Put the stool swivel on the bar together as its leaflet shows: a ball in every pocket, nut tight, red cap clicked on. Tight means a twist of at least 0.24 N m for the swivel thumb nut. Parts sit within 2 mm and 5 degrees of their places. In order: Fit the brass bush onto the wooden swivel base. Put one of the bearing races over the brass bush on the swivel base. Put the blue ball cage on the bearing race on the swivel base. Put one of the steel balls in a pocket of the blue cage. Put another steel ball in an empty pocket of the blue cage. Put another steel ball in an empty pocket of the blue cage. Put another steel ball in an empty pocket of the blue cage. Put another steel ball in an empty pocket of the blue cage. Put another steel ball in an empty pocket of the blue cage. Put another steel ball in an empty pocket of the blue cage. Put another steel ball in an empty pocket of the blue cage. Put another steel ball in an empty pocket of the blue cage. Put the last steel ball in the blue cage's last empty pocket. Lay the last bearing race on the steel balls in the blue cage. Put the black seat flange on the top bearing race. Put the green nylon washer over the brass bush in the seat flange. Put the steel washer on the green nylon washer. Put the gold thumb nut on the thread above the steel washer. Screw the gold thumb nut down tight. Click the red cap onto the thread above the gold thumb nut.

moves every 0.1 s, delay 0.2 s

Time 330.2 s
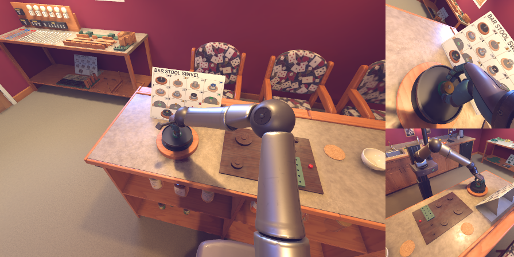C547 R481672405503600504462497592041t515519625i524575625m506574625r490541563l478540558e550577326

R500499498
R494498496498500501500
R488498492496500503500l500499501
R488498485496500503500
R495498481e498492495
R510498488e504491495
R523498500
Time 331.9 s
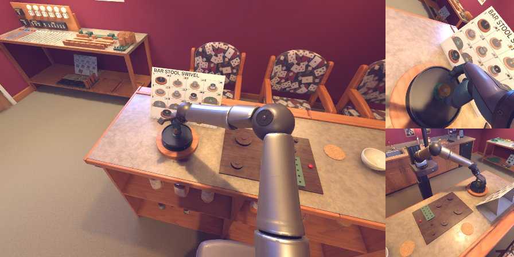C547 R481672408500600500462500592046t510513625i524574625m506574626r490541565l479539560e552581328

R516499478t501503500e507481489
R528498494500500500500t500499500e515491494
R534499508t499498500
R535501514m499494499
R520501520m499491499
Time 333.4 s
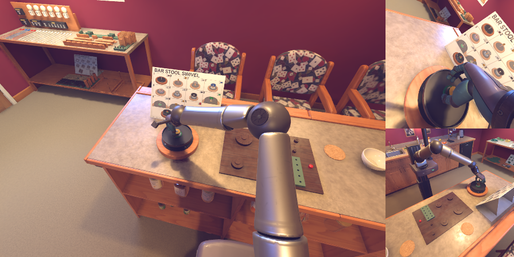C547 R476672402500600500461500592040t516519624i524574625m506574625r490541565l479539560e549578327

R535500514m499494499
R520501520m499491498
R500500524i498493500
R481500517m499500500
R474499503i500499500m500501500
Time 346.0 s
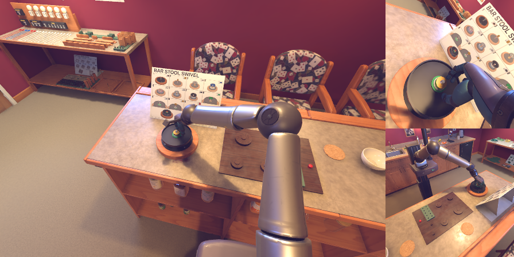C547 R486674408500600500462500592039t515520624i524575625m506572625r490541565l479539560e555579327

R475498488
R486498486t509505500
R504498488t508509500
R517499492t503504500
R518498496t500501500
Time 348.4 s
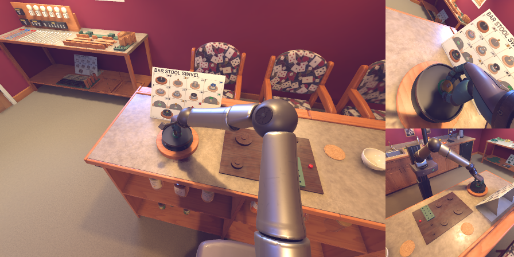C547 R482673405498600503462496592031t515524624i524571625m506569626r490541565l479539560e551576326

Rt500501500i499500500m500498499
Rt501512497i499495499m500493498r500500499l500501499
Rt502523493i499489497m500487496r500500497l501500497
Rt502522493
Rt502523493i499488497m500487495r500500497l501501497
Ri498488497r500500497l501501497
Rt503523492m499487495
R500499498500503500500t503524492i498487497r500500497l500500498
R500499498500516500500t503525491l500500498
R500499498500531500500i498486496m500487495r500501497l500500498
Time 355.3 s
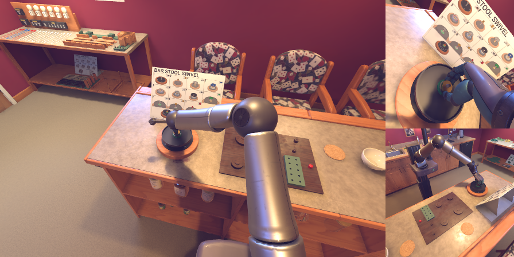C547 R482674405500600503505497600024t514526624i525567625m505564625r490540559l479540554e537573324

R500498498501529500500t510530489l500501498
hold
Rt516529490i496485495m500485494r500501499l500501499
hold
Rt518529489i496484495r499502499
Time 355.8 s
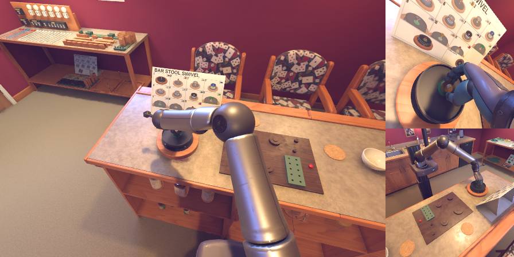C547 R482673405502600504545496589022t506528623i525565625m506565625r490541557l478541551e526576323

hold
hold
Rt515530489i497482494m500491496
hold
hold
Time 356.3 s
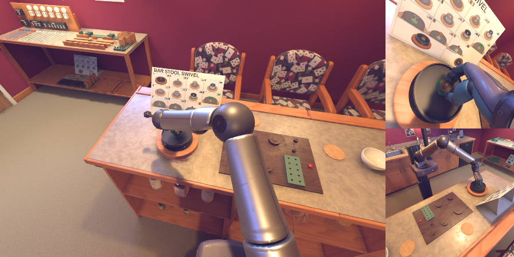C547 R483674405502600504545496589021t511528623i524567625m506561624r490543556l478542551e526576324

Rt508516496i498491497m500496498
Rt500500499i499500500m500499500
Rt500498500i500502500m500502500
Rt501496500i500504500m500504500
Rt503492500i500509500m500510500r500499502l500499501
Rt505492501m501511500r501497503l500500503
Rt504496501i500503500m501510500r500498506l501498504
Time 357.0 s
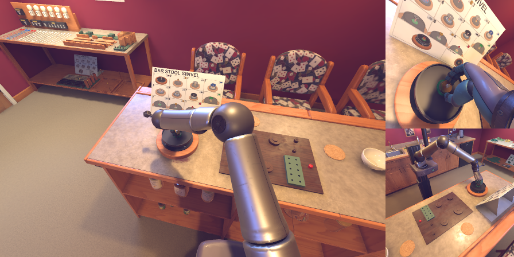C547 R482673405502600504546496589029t510524623i524570625m506566625r490543556l478542551e526577324

Rm501504501r500499504l501498506
Rt501502500m500500501
Rt501501500r500500502l500499504
Rr500500502
Rr500500502
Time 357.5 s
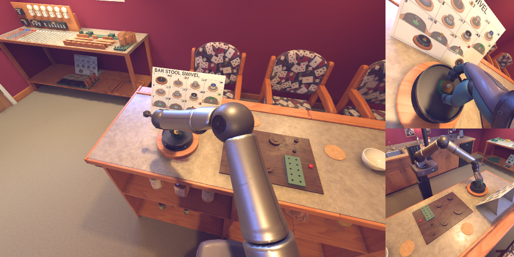C547 R482673405502600504546496589041t514519624i524575625m506575625r490540562l478539558e526576323

Rr500500502
Rr500500502
R501499499500497500500r500500502
R501499499500493500500
R501499499500487500500
R502499499500482500500
R502499499500478500500
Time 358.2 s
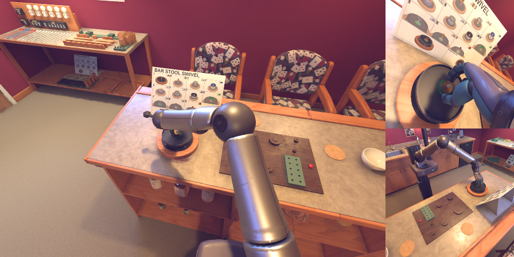C547 R482673405502600504541496591041t515519624i524575625m506575625r490540566l478539559e527576323

R501499499500476500500
R501499498500476500500
R501499498500477501500
R501498498500481501500
R501498499
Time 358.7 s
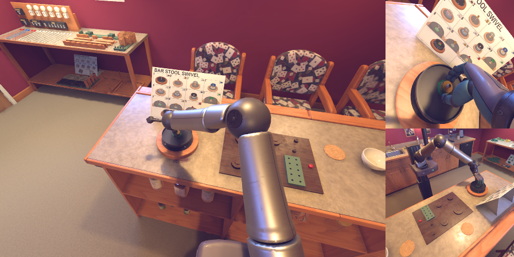C547 R482674405501600504509496600041t515519624i524575625m506575625r490540566l478539559e534573323

hold
hold
hold
hold
Rt500505500i499495500m500495500
hold
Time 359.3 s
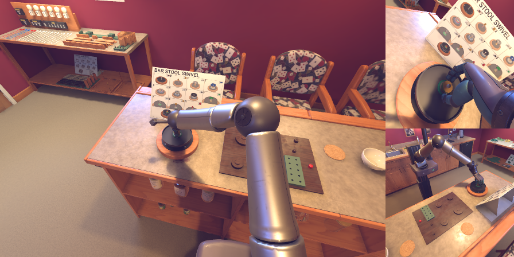C547 R482673405500600504496496600041t515519624i524575625m506575625r490540566l478539559e539572323

Ri500495500m500495500
Rt500504500i500495500m500495500
Rt500504500i500495500m500495500
Rt500499500i500495500m500495500
Rt500505499i500497499m500497499
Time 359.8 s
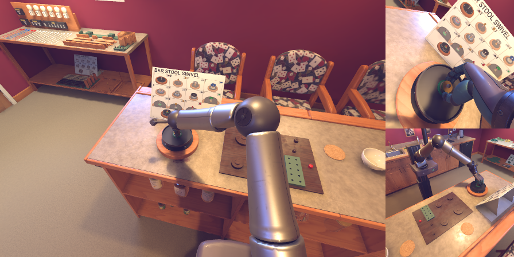C547 R482673405500600504496496600030t515524624i524568626m506568626r490540566l478539559e539572324

Rt502518495i499492497m500493496r500500498l501501498
Rt503530490i498486495m499488494r500500497
Rt504533488i498484495m499486494l501501497
Rr500500497
Rm500486494r500500497l501500498
Ri497483495l500500498
Rr500500497l500500498
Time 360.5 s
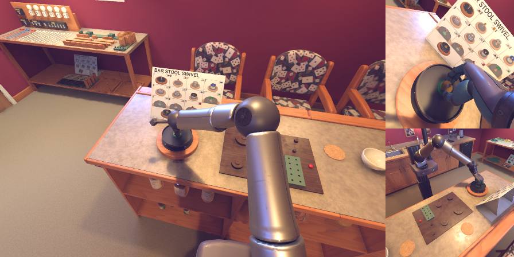C547 R482673405500600504496496600025t514526624i524567625m506566625r490540563l479540557e539572324

R500499498500507500500
R500499498500521500500r500501497l500501498
R500499498500534500500
R500499498500541500500e461512500
R500499498501535499500t509531489i497485495m499485494r500501498l500501498
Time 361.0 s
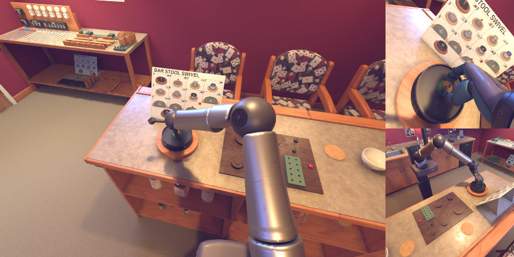C547 R482673405500600504510496599025t512526624i524566625m507566625r490541558l478541553e536573323

R500498498501522499500t512530489
Rt515530489i497484495m499485494r500501499
Rt518530489r499502499
hold
hold
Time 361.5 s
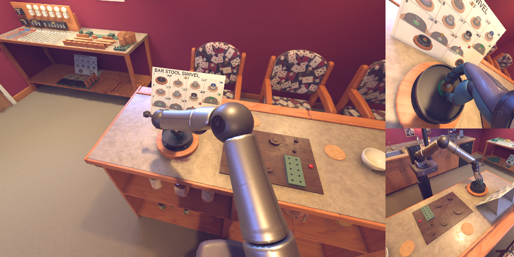C547 R482673405502600504545495589023t506528623i525565625m506566625r490542556l478542551e526576323

Rt519530489i496483494
hold
Rt519531488
hold
hold
Rt505517495i497491497m500492497
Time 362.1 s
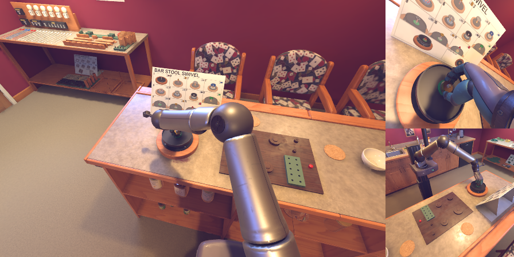C547 R482673405502600504545495589025t515526624i526566625m506566625r489543556l478542551e525576323

Rt499500500i500499500m500499500
Rt499498500i500502500m500502500
Rt500496500i500504500m500504500
Rt501493500i500508500m500508500r500499502l500499501
Ri499508500m500508500r501496504l501497503
Rt500497500i498504500m500504500r500499505l500499504
Rr500499503l501499503
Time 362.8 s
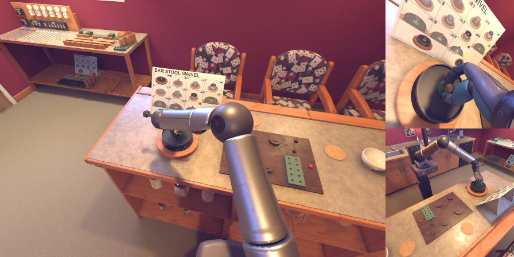C547 R482673405502600504546495589034t515522624i526570626m506571625r490543556l478542551e525576323

Rt500501500m500499500r500501505l500501504
Rm500499500l501499504
Rl501499504
Rr500500502
Rl500500501
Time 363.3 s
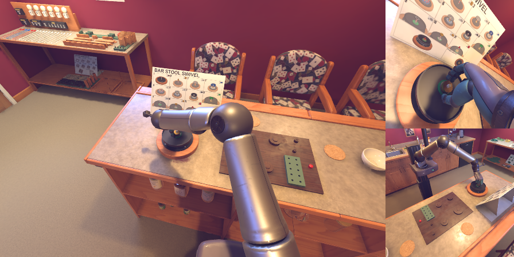C547 R482673405502600504546495589041t515519624i524575626m506575625r490541563l478540557e525576323

Rr500499501
R501499499500497500500r500499501
R501499499500492500500
R502499499500487500500
R502499499500482500500
R502499499500478501500
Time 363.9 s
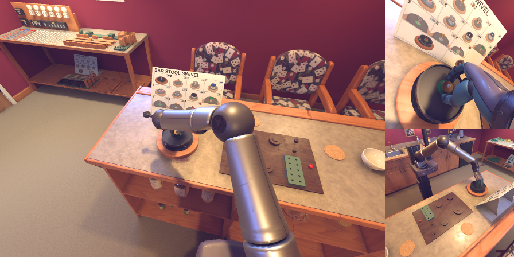C547 R482673405502600504541496591041t515519624i524575626m506575625r490540566l479539559e526576323

R501499499500476501500
R501499499500476500500
R501499498500477500500
R501498498500481500500
hold
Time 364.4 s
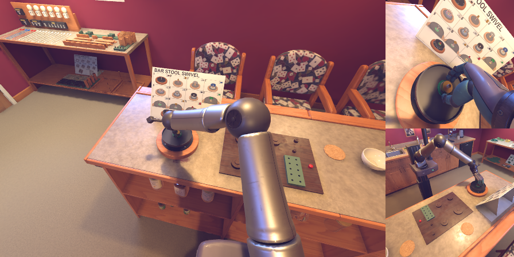C547 R482674405501600504509496600041t515519624i524575626m506575625r490540566l479539559e534573323

hold
hold
hold
hold
Rt500505500i500494500m500495500
hold
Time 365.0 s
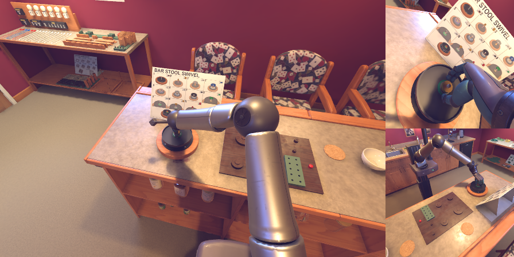C547 R482673405500600504496496600041t515519624i524575626m506575625r490540566l479539559e538572323

Ri500494500m500495500
Rt500504500i500494500m500495500
Rt500504500i500494500m500495500
Rt500499500i500499500m500495500
Rt500505499i499495499m500497499
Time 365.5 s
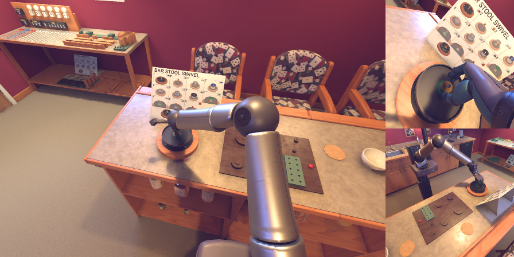C547 R482673405500600504496496600029t515524624i524568626m506568626r490540566l479539559e538572323

Rt501518496i498489497m500492497r500500498l500500498
Rt503529491i498484495m500488494r500500497l501500497
Rt502523493i498487496m500490496
Rr500500497l501501497
Ri498487496r500500497
Rt503522493m499490496l500500498
Rr500500497l500500498
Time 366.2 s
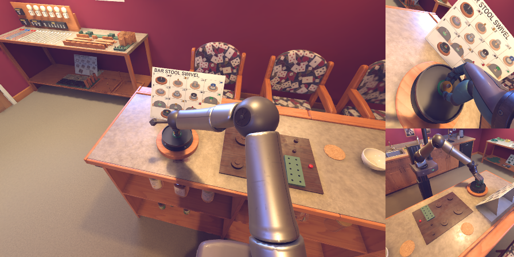C547 R482673405500600504496496600026t515526624i524567626m507566625r490540562l479540556e538572323

R500499499500507500500
R500499499500521500500r500501497l500501498
R500499498500534500500
R500499498500541500500t505526492i498486496m500488495l500501498
R500499498501535500500t508528490i498485495m500486494r499501498
R500499498501522500500t511531489i497483495m499485494l500501499
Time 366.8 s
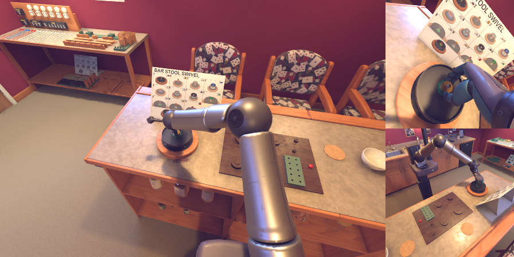C547 R482673405501600504516496599025t511526624i524566626m506566625r490541558l479540553e533573323

Rt514531489i496484494r500501499
Rt516531489m499485493r500502499
Ri496484494
hold
hold
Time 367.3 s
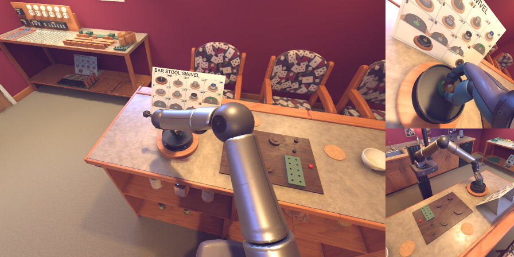C547 R482673405502600504545496589024t510527624i524565625m505566625r490542556l478542551e526577323

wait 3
Rt507516496i498491498m500492497
Rt499500500i500499500m500499500
Rt500498500i500502500m500502500
Rt500496500i500504500m500504500
Rt502493500i500508500m500508500r500499502l500499501
Rt503493500i499508499m500507500r500496503l501497503
Rt503497501i499505500m500503500r500499505l501498505
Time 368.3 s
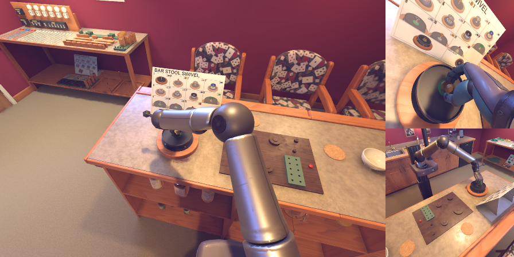C547 R482673405502600504546496589031t511523624i525569626m506570625r490543556l478542551e526577324

Ri499501500r500499503l500499503
Rt501501500r500501505l500500502
Rm501500500l500500502
Rr500501503
Rr500500502
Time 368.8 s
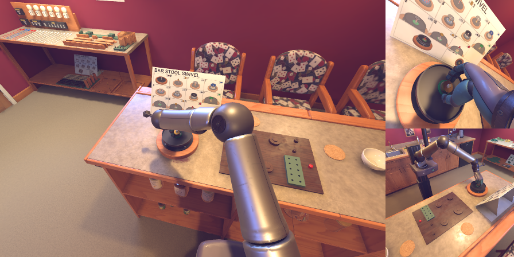C547 R482673405502600504546496589041t515519624i524575626m506575625r490541562l478539556e526577324

Rl501500502
hold
R501499499500498500500r500499501
R501499499500494500500l500500501
R502499499500489500500r500499501
R502499499500484500500
R502499498500481500500
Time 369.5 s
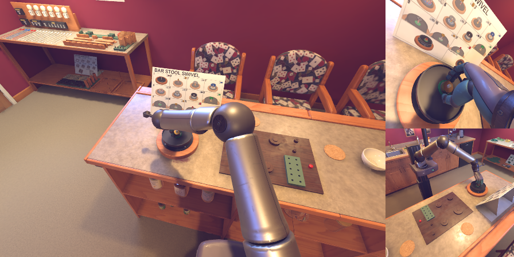C547 R482673405502600504542496591041t515519624i524575626m507575625r490540566l479539559e526576324

R501498498500480500500
R501498499500480500500
R501499499500479500500e516495500
R502500499500479500500
R502499499500479501500
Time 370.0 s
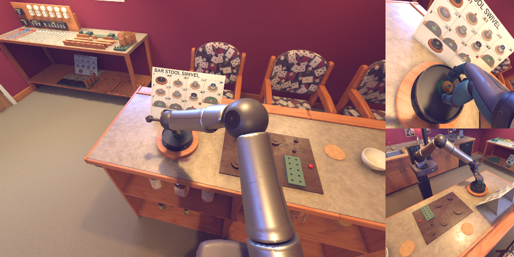C547 R482673405501600504515496599041t515519624i524575626m507575625r490540566l479539559e533573323

R502498498500480501500
R502498499500480501500
R502499499500484500500
R501499499500490500500
hold
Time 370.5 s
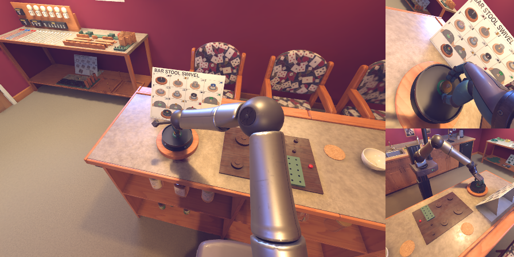C547 R482673405500600504483496599041t515519624i524575626m507575625r490540566l479539559e541573324

hold
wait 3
Rt500505500i500494500m500495500
hold
Ri500494500m500495500
Rt500504500i500494500m500495500
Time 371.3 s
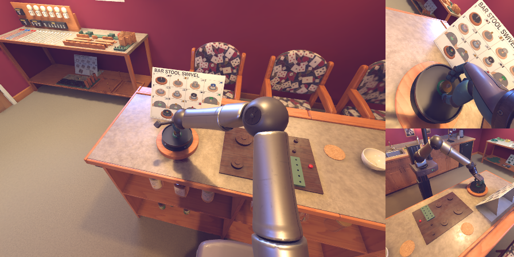C547 R482673405499600504478496597039t515520624i524574626m507574625r490540566l479539559e544573324

Rt500499500i500496500m500495500
Ri500499500m500494500
Rm500494500
Rt501507499i499494499m500497499
Rt502520496i498488497m499492496r500500498l500500498
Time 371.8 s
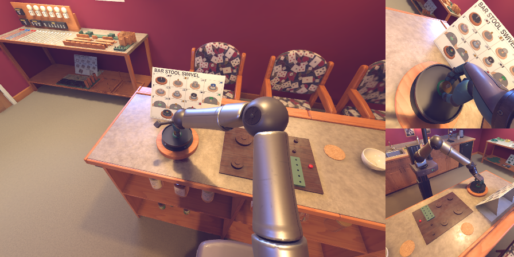C547 R482673405499600504478496597030t515522624i524568626m507565626r490540566l479539559e544573324

Rt503530490i498483494m499487493r500500497l501500497
hold
Rt502521494i498487496m500490496r500500497l501501497
Rr500500497
Rl500500498
R501499497r500500497l500500498
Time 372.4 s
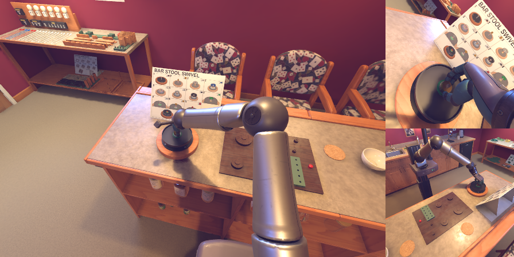C547 R482673405499600504478496597025t515525624i524566625m506564625r490540562l479540556e544573324

R502500495
R502500493i498486496r500501497l500501498
Rt502524492i497484495m499488494l500501498
R501499494500507500500t502526491i497481494m499485493
R500500495500519500500t503528490i496479493m499483492r499501499l500501499
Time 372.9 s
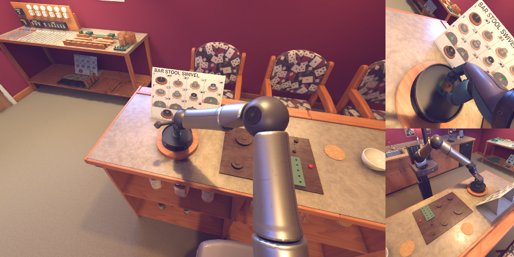C547 R483673404499600504478496597025t515527624i525568626m507566626r490540558l479540553e544573323

R500500495500531500500t503527490
R499499495500537500500
R499499495500539500500t507526490i497479493r500501499
R498499496500539500500
R497499496500532500500t510525491i497478492m500484493r500501499
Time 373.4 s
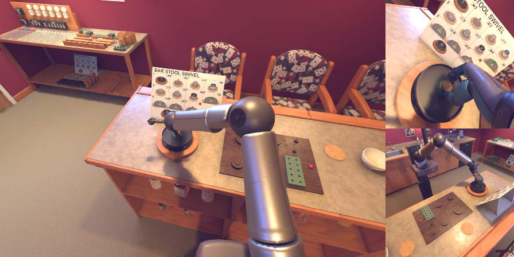C547 R483674404501600504513496599023t510529623i524568626m506565625r490541557l478541551e536572322

R497499496500520500500
Rt515525492r500501499
hold
Rt515525491m498487495
hold
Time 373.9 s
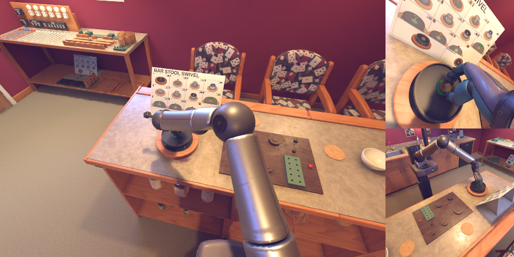C547 R483674404503600504546495589019t509530623i525567625m507562624r490543556l478541551e526576323

R495498498t508513497i497489497m500495498
R496498500t499500500i500499500m501501500
R497498501t500498500i500502500m502503500
Rt501496500i500504500m501505500
Rt504491500i500508499m501510500r500499502l500499501
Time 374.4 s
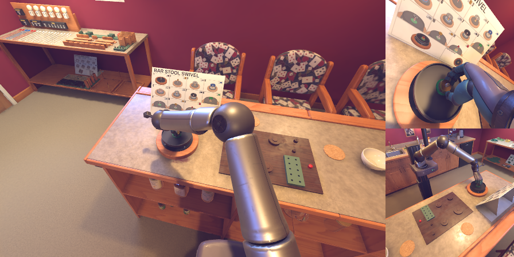C547 R483674404503600504546495589021t507529623i525568626m506562624r490543556l478541551e526576324

Rt506490501i499507499m500511500r500497503l500499504
Rt507492502i499503500m500510501r500498506l500499503
Rt504497501m499504501r500499504l501499506
Rt502501501m499500501l501499504
R501499499i499499500r500501504l501499504
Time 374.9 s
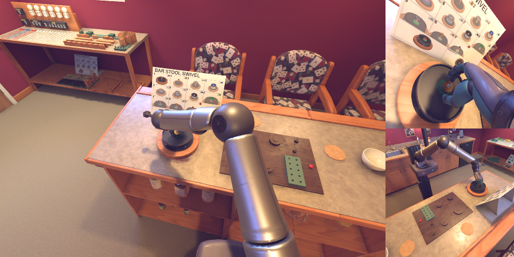C547 R482674405502600504546496589043t514518624i524576625m507576625r490540560l478540554e526577324

Rm500498500l500500502
Rr500500502
R501499499500498500500r500500502l500500501
R501499499500493500500r500499501e502497498
R501499499500488500500
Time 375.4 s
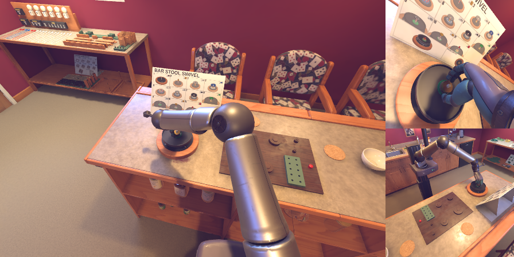C547 R482674405502600504546496589040t515519625i523575625m506574625r490541565l478539559e526577324

R502498498500483500500
R502499498500481500500
R501498499500479500500
R501499499500479501500
R500499499500478501500
